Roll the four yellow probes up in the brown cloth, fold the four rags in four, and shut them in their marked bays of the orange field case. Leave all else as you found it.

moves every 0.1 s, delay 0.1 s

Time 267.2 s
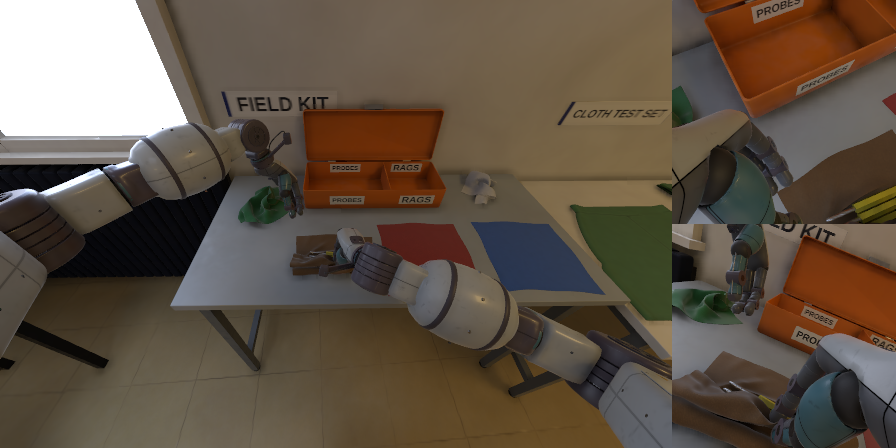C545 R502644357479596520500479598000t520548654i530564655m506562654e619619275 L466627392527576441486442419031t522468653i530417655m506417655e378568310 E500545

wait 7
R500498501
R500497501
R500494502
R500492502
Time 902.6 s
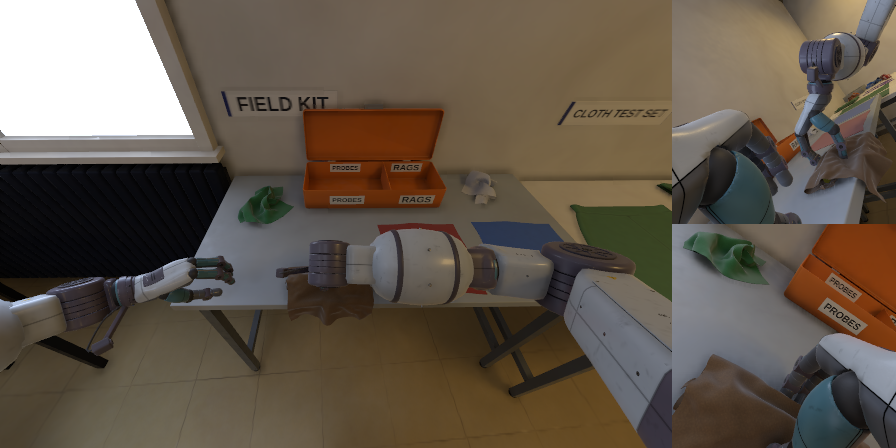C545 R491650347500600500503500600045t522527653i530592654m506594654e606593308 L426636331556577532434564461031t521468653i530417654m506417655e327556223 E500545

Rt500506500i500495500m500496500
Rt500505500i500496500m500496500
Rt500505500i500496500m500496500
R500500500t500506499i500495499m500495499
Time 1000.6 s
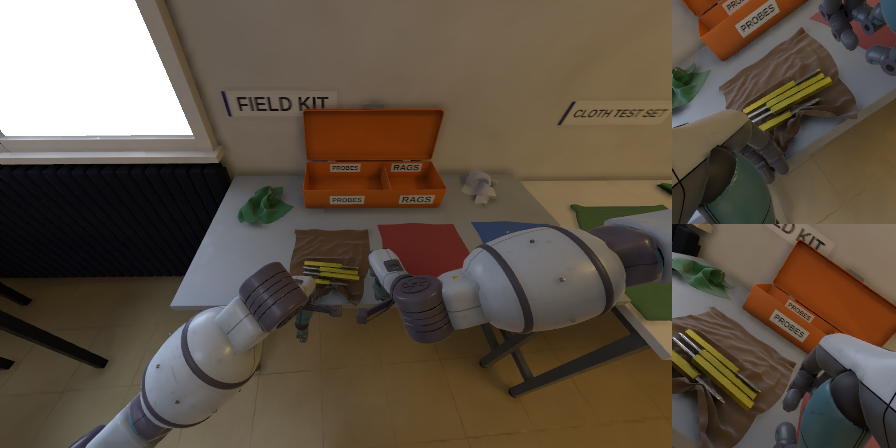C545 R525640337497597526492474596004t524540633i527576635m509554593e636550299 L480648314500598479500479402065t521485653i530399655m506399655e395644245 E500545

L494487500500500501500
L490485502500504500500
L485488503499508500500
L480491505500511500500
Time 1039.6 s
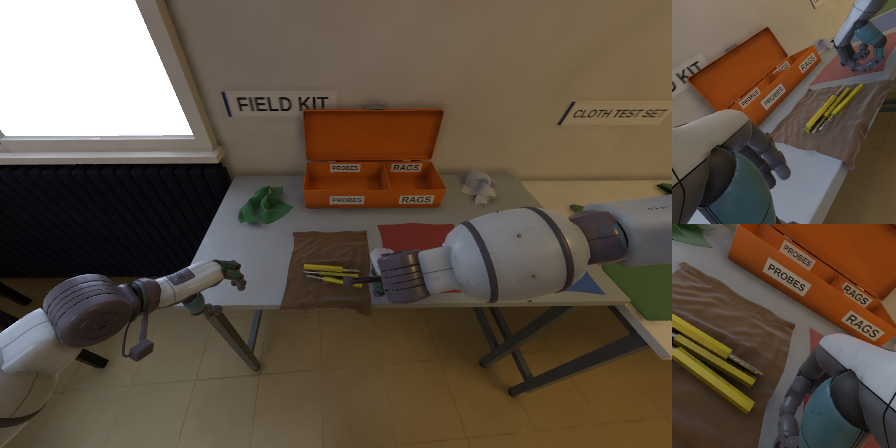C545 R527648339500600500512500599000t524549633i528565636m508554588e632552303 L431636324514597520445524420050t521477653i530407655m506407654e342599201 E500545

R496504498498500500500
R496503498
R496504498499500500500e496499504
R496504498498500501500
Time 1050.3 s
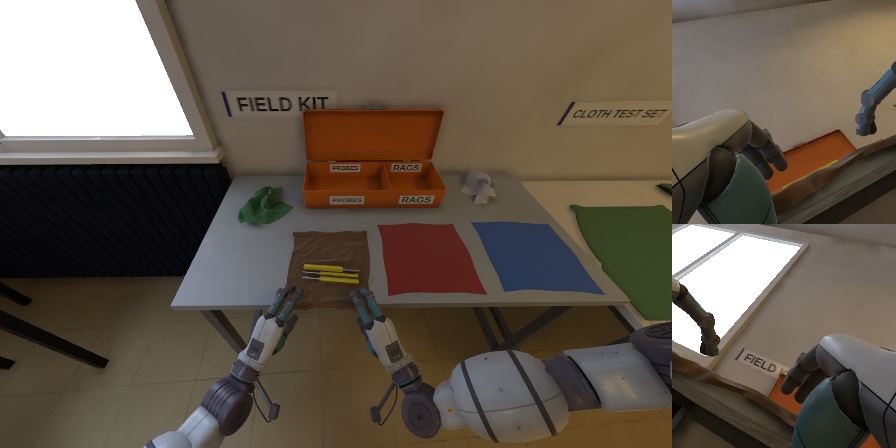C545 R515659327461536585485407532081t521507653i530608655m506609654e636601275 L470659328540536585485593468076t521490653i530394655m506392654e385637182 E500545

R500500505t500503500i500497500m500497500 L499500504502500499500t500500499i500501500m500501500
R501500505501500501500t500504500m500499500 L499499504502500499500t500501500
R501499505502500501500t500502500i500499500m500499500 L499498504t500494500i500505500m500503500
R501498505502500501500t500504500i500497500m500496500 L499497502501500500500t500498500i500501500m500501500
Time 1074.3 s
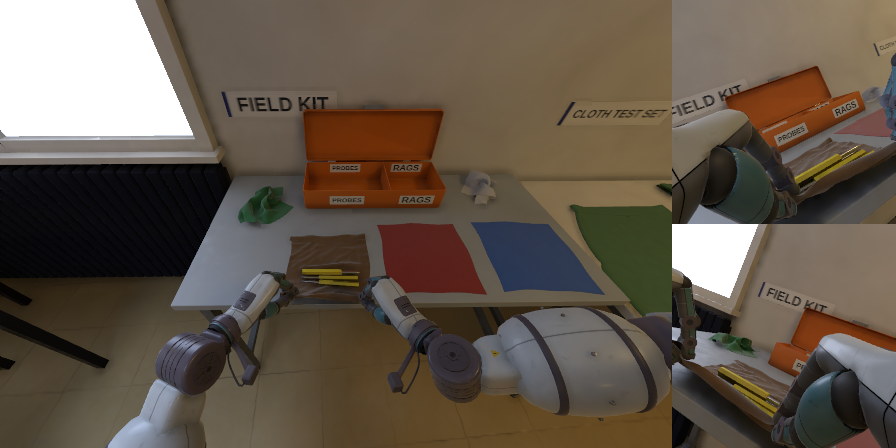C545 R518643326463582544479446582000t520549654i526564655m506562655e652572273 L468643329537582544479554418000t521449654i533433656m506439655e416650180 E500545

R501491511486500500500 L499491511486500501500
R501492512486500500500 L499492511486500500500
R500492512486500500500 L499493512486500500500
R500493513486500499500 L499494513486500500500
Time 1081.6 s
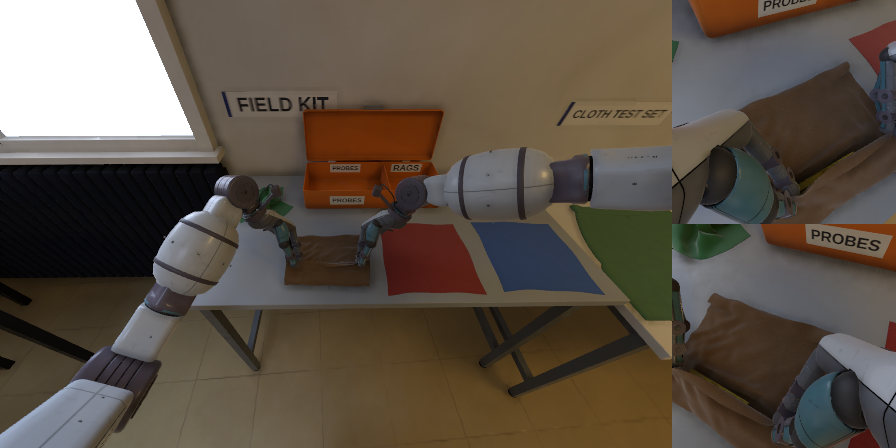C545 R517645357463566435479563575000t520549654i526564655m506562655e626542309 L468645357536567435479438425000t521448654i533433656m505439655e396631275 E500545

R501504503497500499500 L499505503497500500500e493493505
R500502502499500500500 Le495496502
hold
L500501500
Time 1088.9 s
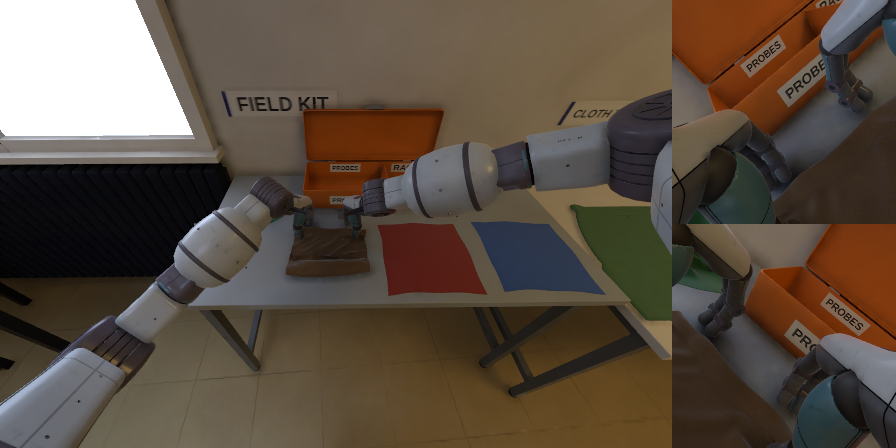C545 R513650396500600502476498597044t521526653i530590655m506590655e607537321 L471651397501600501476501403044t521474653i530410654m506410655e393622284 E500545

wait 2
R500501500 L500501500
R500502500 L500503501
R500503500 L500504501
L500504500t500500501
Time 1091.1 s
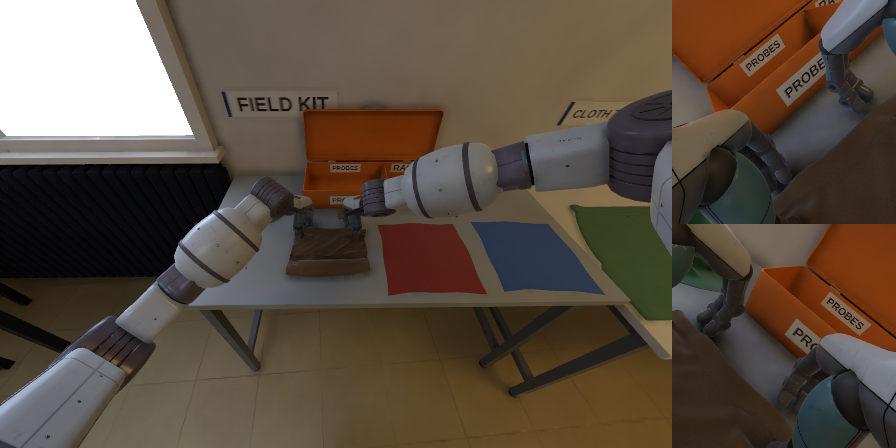C545 R513650396500600502475498597041t521528653i530589655m506589654e607537322 L471652397500600500476501403033t522468652i530415653m506413653e393623284 E500545

R501504499t501502500i500499500 L499502498t502482495i500512497m501508498
R501503498t501511498i500494499m500496499 L500502498t501491498i500507499m501506499
R501503498t502521495i500486497m500492498 L500503499t499502502i500500501m500503501
R501503498t503526492i500483495m500490497 L499504499t499506503
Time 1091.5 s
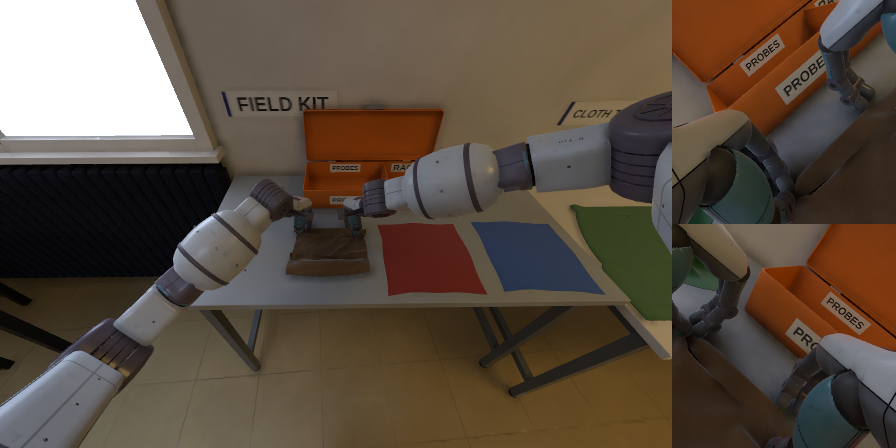C545 R513651395500600502475498597031t521534652i530585654m506586654e607537321 L471653396500600501476501403000t524446647i530429651m506422651e392623283 E500545

Rt502519494i500487497m500491498 L499505498t499507503i500497502
R500502499t500509498 Lt499508503i500496502m500499501
R500502499t500503500i499496500m500497500 L499505497t499511504i500495502m500498502
R501503498t500501501m500498501 Lt498514504i500493502m500497501
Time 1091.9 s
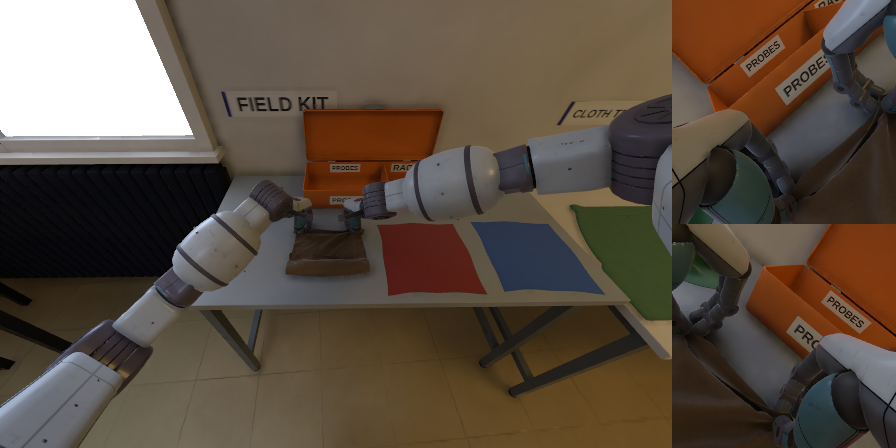C545 R513651395500600502476498597000t523554648i530572652m506575651e608538321 L471652396501600502476502403004t523450649i530428652m506423653e392623283 E500545

R501504499t500498501i500497500m500499501 L499506498t499512504i500495502m500499501
R501505499t500496502i500499500m500501501 L499506498t499512504i500497502
R501504498t499492503i500502501m500502501 L498506497t499509503i500498501
Rt499488504i500505502m500504502 L498506497t499504501i501500500
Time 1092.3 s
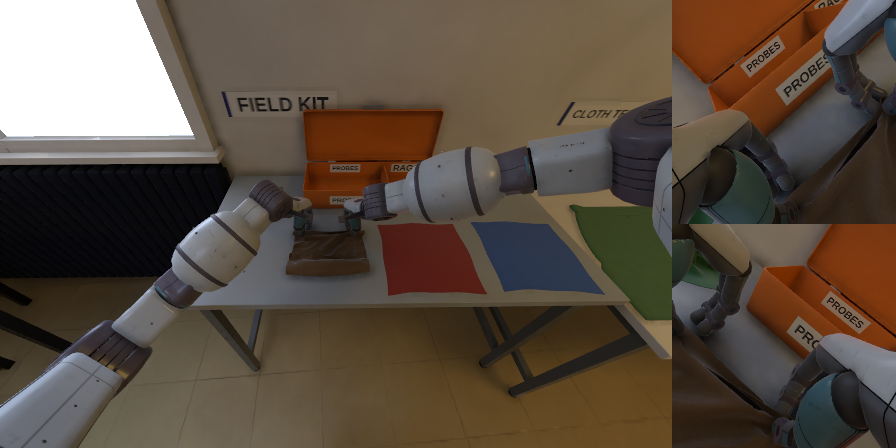C545 R513651394499600503476497597001t523552649i530572652m506573652e608538321 L471652395501600502476502403015t522457652i530422655m506421654e392623283 E500545

R501504498t499490503i500505502m500502502 Li500503500m500501500
R501505498t499493502m500502501 L499505498i500501500m499500500
R501505498t499499501i501500500m499500500 L499505498t500499500i500504499m500501500
R501504498t500507498i500495498m500498499 L499505498t501491498i500508497m500504499
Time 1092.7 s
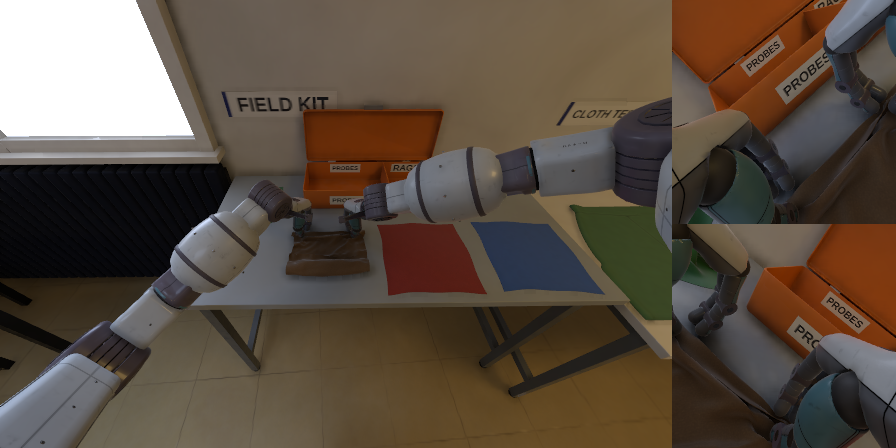C545 R513651394499600502476497597009t522546651i529576654m506576654e609538321 L470652395501600502476502403014t521457652i530422655m506422654e391623282 E500545

R501504497t501514496i500490497m500495498 Lt502485496i499512496m501506498
Rt502521492i499486495m501492497 L499504499t502484494i499511496m500506497
R501502499t502517493i500488496 L499503499t502483493i500512496m500507497
R501502498t502516493m500495499 L499503498
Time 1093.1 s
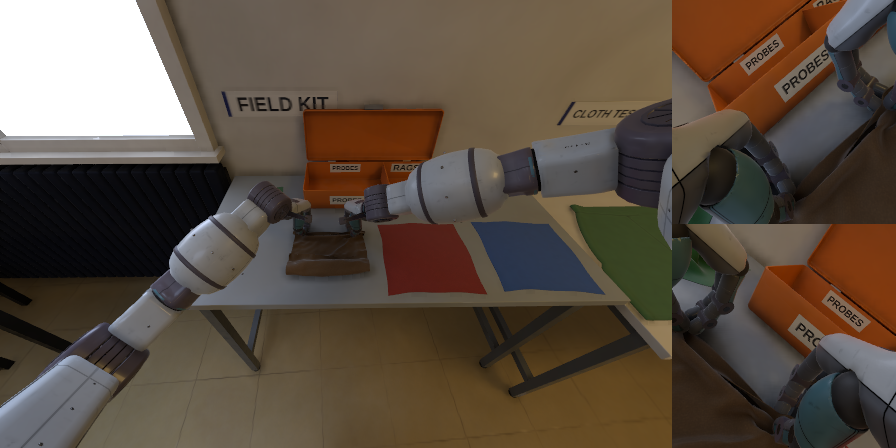C545 R514651392499600502475498597000t522554650i530571652m506571652e610538320 L470652393500600501476501403000t523445649i529432652m506427652e391623281 E500545

R501503498t502517493i500487495 L500503498t502487495
R501503498i499486495 L500503498t502487495i499512496m500503500
R501503498t502517493m500496499 L500504498t502486494i499513495
R501504498i499485495 Li499514495m500503500
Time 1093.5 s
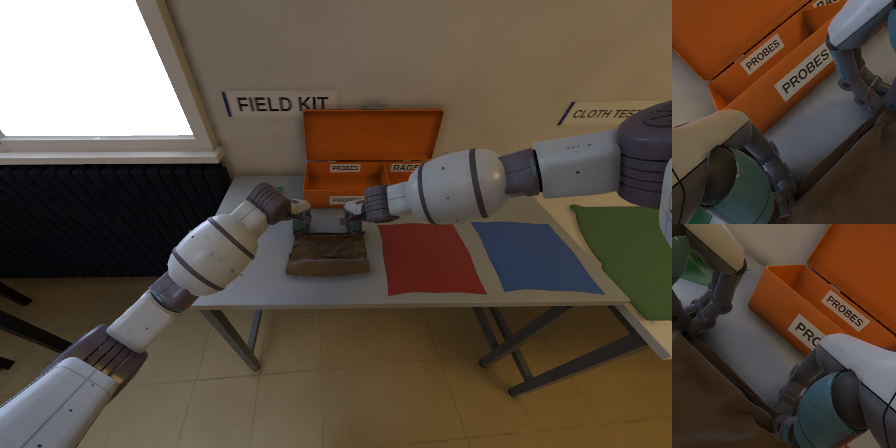C545 R514651392499600502476498597000t523556650i530571653m506568652e610539320 L470652393501600502476502403000t522443648i530431653m506432651e390624281 E500545

R501504498t502518492 L500505498t503486494i499515494
Ri499484494m501496498 Lm501503499
Rt502519492 Lt503485494i499515494
hold
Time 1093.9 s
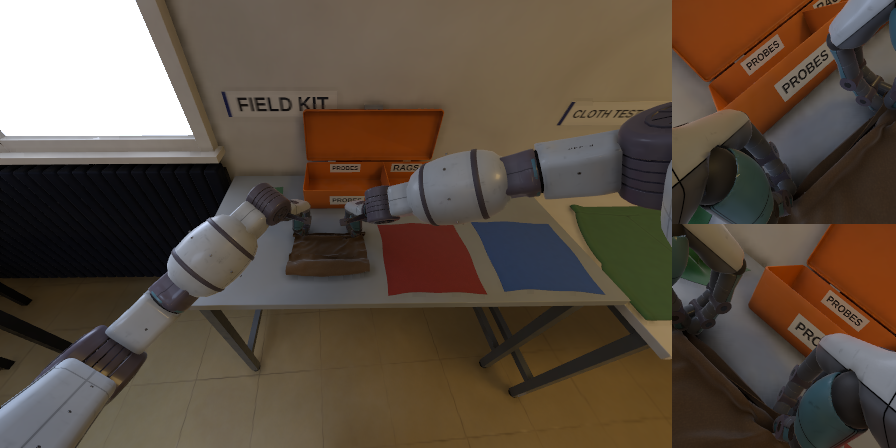C545 R514651391499600503476497597000t522555650i530571653m506568652e611539320 L470652392501600502476502403000t521442648i530431653m506434651e390624280 E500545

L499505499i499516494
Rm500495498 Lt503485493
hold
Lt504484493m500502499
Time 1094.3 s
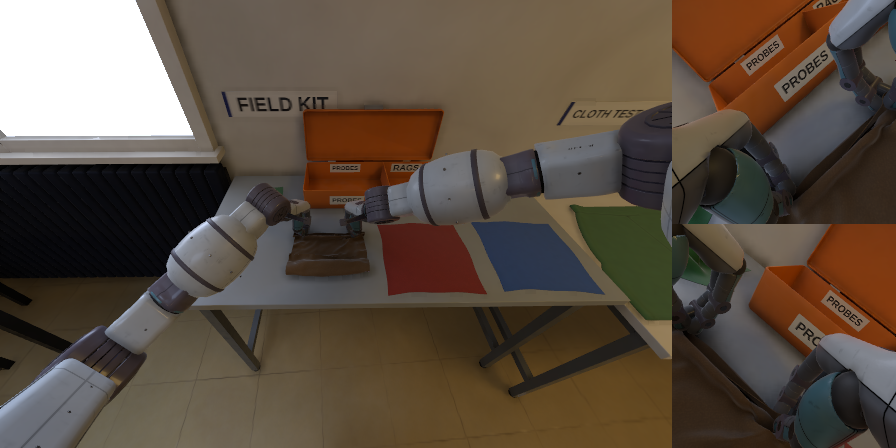C545 R514651391499600503476497597000t522556650i530571653m506568652e611539320 L470652392501600502476502403000t521442649i529431653m507435651e390624280 E500545

Ri500483494
hold
Rt502519491
Rt502520491m500495498
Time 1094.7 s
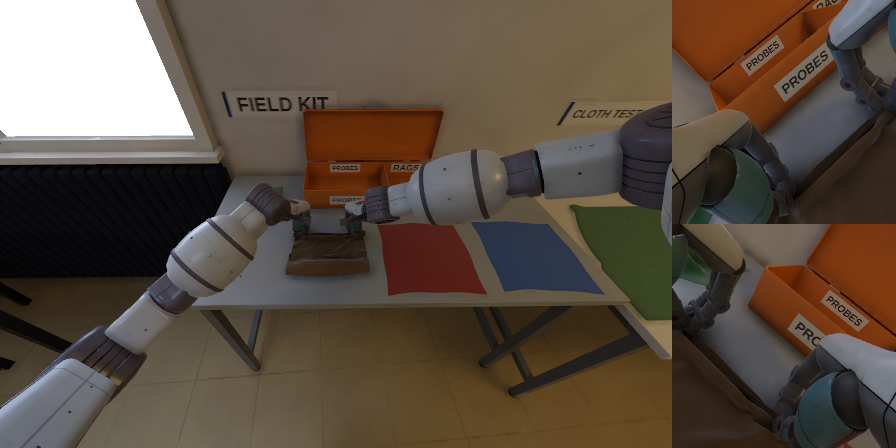C545 R514651391499600503476497597000t523555650i530571654m506567652e611539320 L470652392501600502476502403000t521442649i529431653m507435651e390624280 E500545

hold
R500504499 L499505500
R500502499 L500503499
R500499499 L500500499
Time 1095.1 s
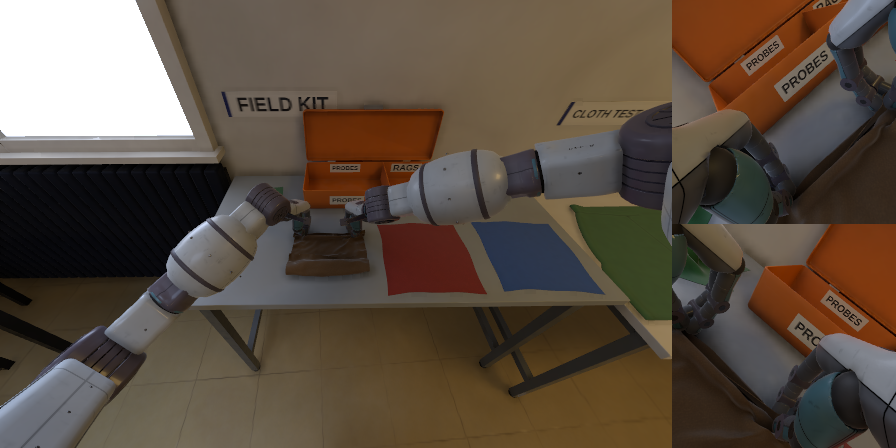C545 R514651391499600503476497597000t523555651i531571654m506566652e611539320 L470652392501600502476502403000t521442649i529431654m507435651e390624280 E500545

R499495499 L500496498i500517493
R499490498i498483493 L500490498500501501500
R499485496m501496498 L500485496
R500483494e503486497 L501484494m500503499
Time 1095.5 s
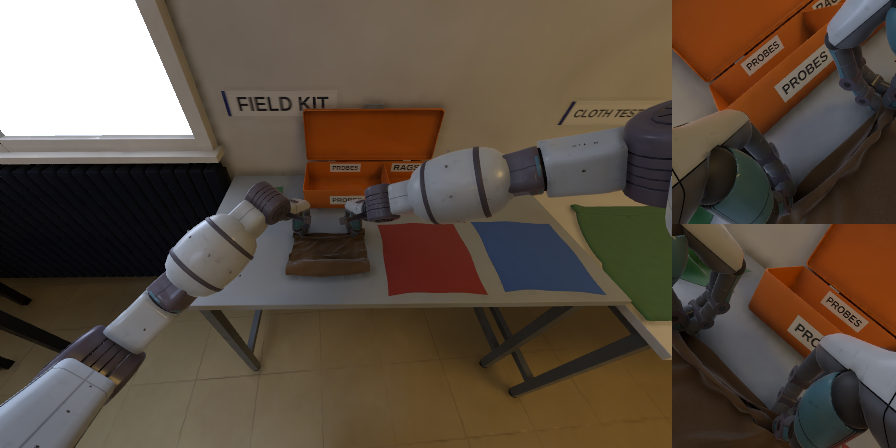C545 R514649390500600502476498597000t523555651i530570654m506566652e611537319 L470650391500600502476502403000t521442649i530431654m507435651e389623280 E500545

R500484493500499500500 L501484492500501500500
R500487495 L500488494t500508504i500500501m499497503
L499496496500501500500t500506504i500502501m499499503
Li500503500m500500502
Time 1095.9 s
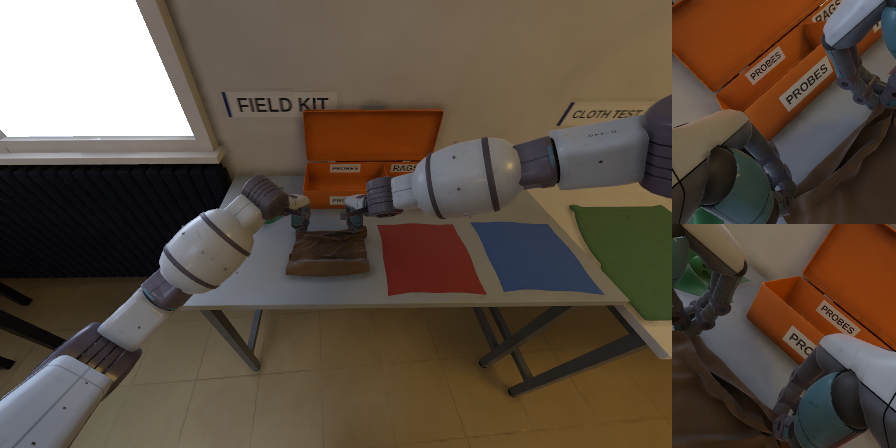C545 R514643388500600502475498597000t522555651i529571654m506566652e613533318 L470644389500600502475502403000t521443650i530431654m506434652e388622281 E500545

L500500501t501502501m500499501
R500500500 L500500500t502488496i499509497m500503499
Lt503477491i499516494m500507497
Lt503479491
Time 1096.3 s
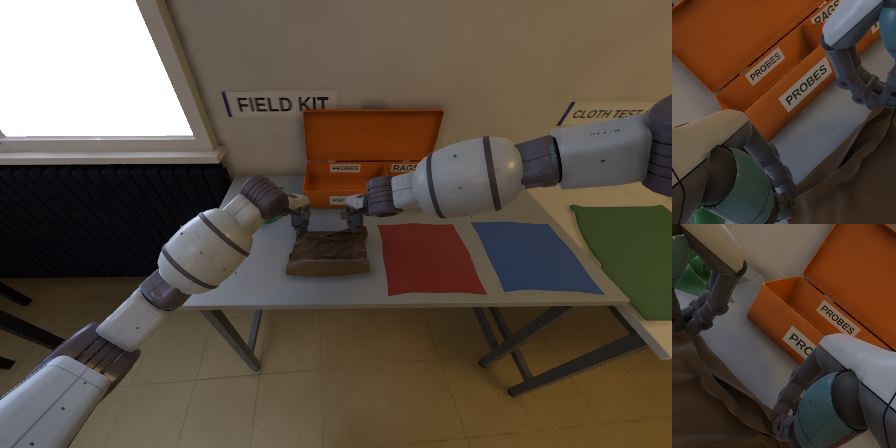C545 R514643388500600502475498597000t522555651i529571654m506566652e613533318 L470644389500600502474502403000t521447653i530433654m506434654e388622281 E500545

Lt502488495i499510496m501503499
Lt501496498i499505498m501500500
Lt500501500i500501500m500498501
Lt500501500
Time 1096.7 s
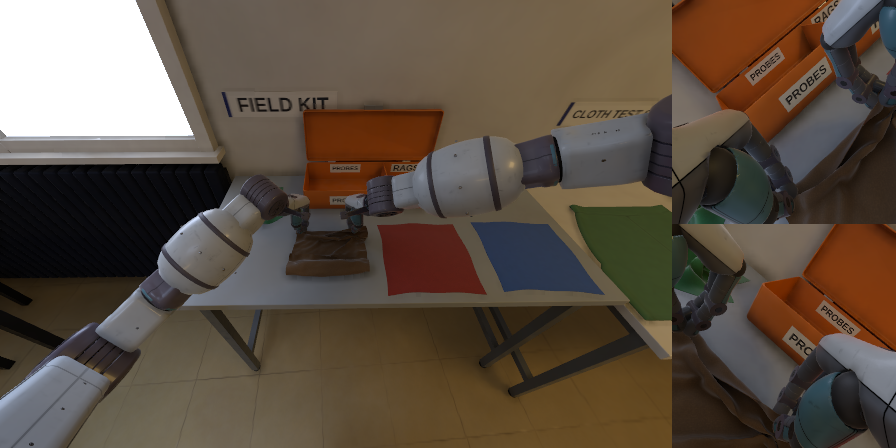C545 R514643388500600502475498597000t522555651i529571654m506566652e613533318 L470644389500600502474502403000t521446652i530434654m506436653e388622281 E500545

Li500501500
hold
hold
Lt501498499
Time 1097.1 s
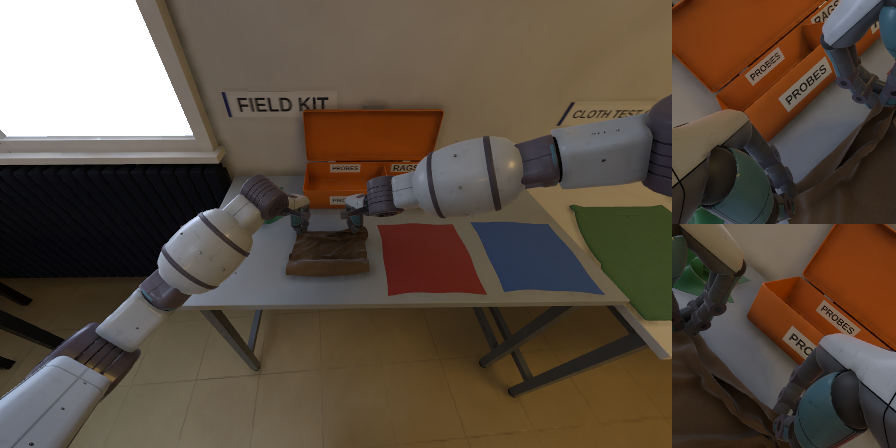C545 R514643388500600502475498597000t522555651i529571654m506566652e613533318 L470644389500600502474502403000t520448652i531433655m506435654e388622281 E500545

hold
hold
Lt501498500
Li500502499
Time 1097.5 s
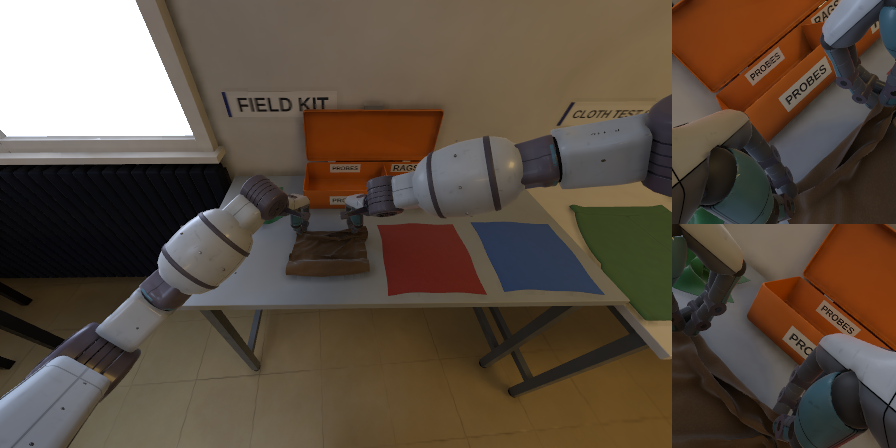C545 R514643388500600502475498597000t522555651i529571654m506566652e613533318 L470644389500600502474502403000t520448652i531433655m506435654e388622281 E500545

hold
Li499502499
hold
hold
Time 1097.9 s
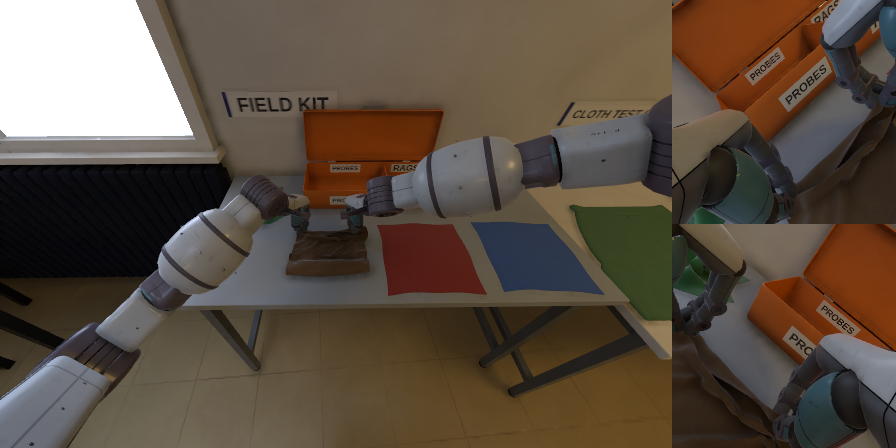C545 R514643388500600502475498597000t522555651i529571654m506566652e613533318 L470644389500600502474502403000t520448652i531434655m506435654e388622281 E500545

hold
hold
hold
hold
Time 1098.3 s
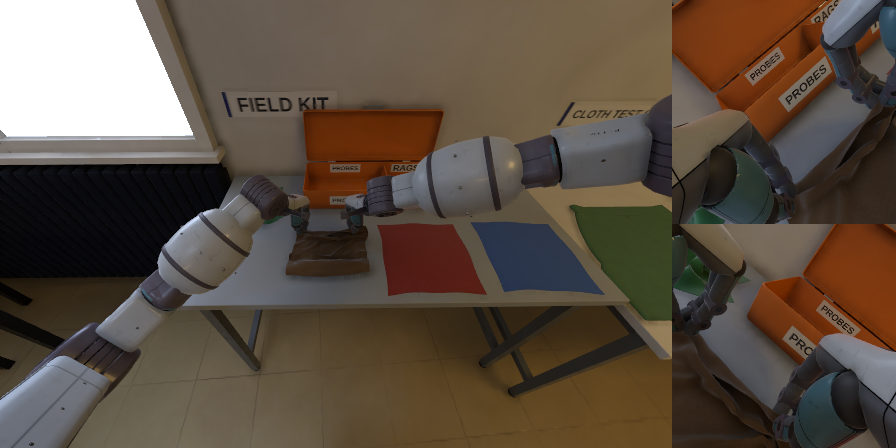C545 R514643388500600502475498597000t522555651i529571654m506566652e613533318 L470644389500600502474502403000t520448653i530434655m506435654e388622281 E500545

Rt502521491
hold
hold
Rm500495498
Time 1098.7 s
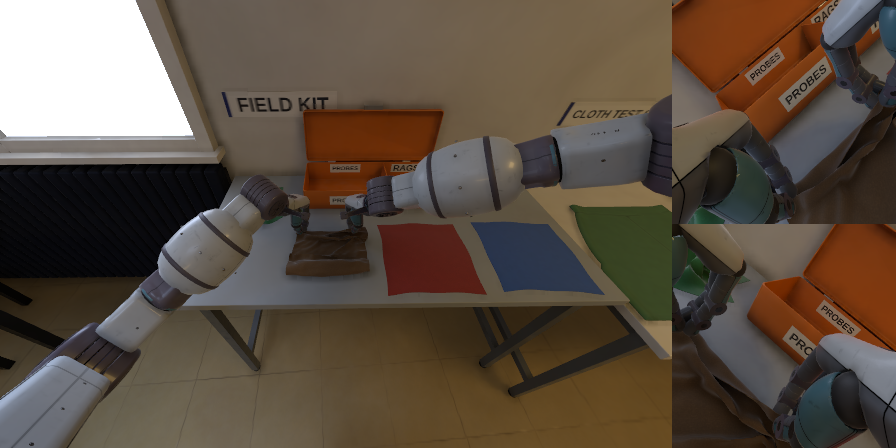C545 R514643388500600502475498597000t522555651i529571654m506567652e613533318 L470644389500600502474502403000t520448653i530434655m506435654e388622281 E500545

hold
Ri500482493
hold
hold
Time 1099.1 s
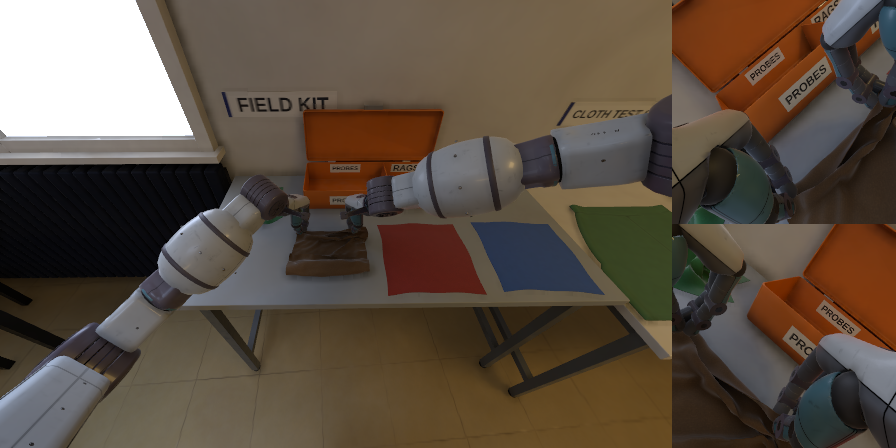C545 R514643388500600502475498597000t522555651i529571654m506567653e613533318 L470644389500600502474502403000t520448653i530434655m506435654e388622281 E500545

hold
hold
hold
hold
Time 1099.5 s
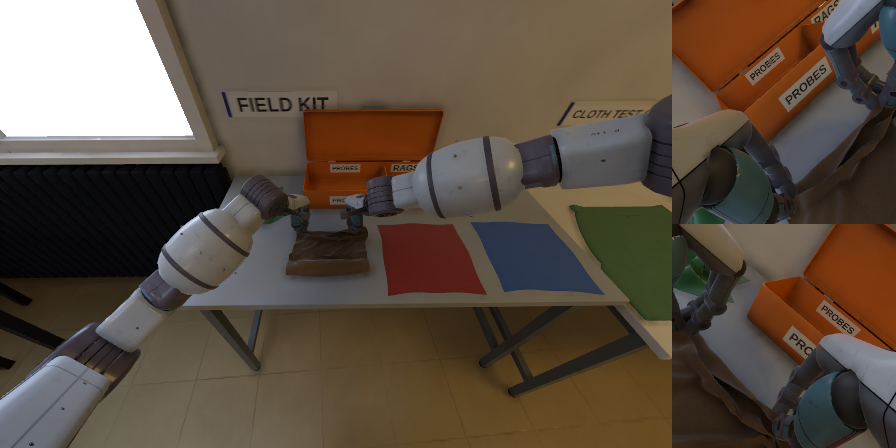C545 R514643388500600502475498597000t523555651i530571654m506566653e613533318 L470644389500600502474502403000t520448653i530434655m506435654e388622281 E500545

R500499501
R500498502 L499499501500501500500i500501500
R499495504499499500500 L498497501500502500500t501501500i501500500m500499500
R499494505498498500500 L496495501500502500500t501503500i500499500m500498500
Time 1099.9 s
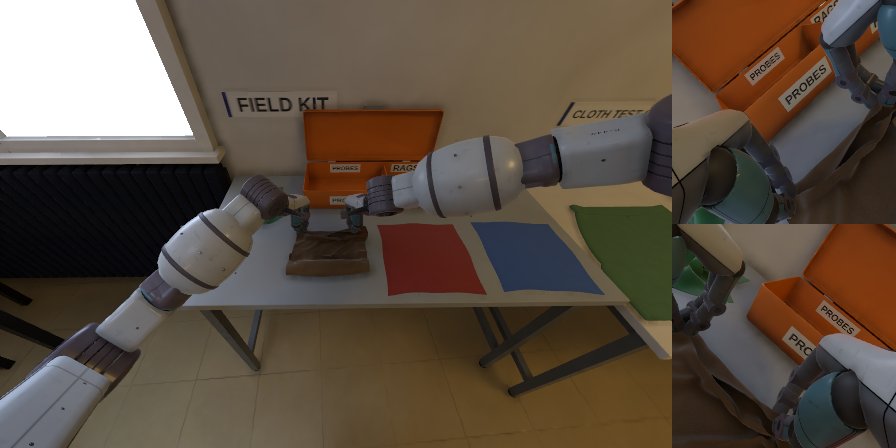C545 R514642388500600502475498597000t523555651i530571654m506566653e613533318 L470644389500600502474502404000t520448653i530433655m506435654e387622281 E500545

R499492507498498499500 L496494501500503500500t501508500i500495500m500494500
R499491507498498499500 L496494501500503500500t500504500i500498500m500498500
R499490508497497499500 L496494502500503500500t500505500i500496500m500496500
R500490508497497499500 L495494502499503500500t500503501
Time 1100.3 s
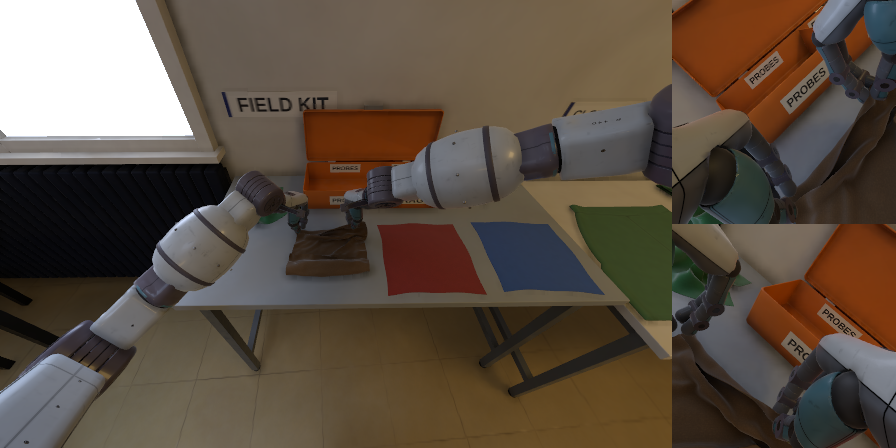C545 R514639391501600499472501596000t523555651i530571654m506566653e611529318 L468642389500600503470502405003t521454653i530430655m506430654e386620281 E500545

R499490509498497499500 L495494502499504499500t500506501i500494500m500494501
R498491507498498500500e497496501 L495493502500504499500t500502501i500498500m500498501
R499491507498498500500e498498501 L496494501500503500500t500504500i500496500m500496500
R500492506498498500500 L497495501500502500500t500501500i500499500m500499500
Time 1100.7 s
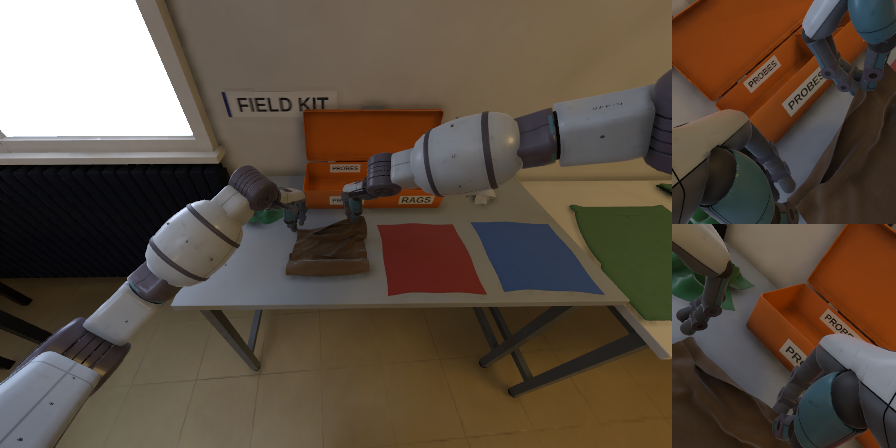C545 R513636394502600496468505595000t523555651i530571654m506566653e609526319 L466639390501600502465502406012t521458653i530426655m506426655e384618282 E500545

R500495504 L499497501500502500500t500504500i500496500m500496500
R499496503499499500500 L499497501t501506500i500494500m500493500
Lt501507500i500493500m500493500
hold
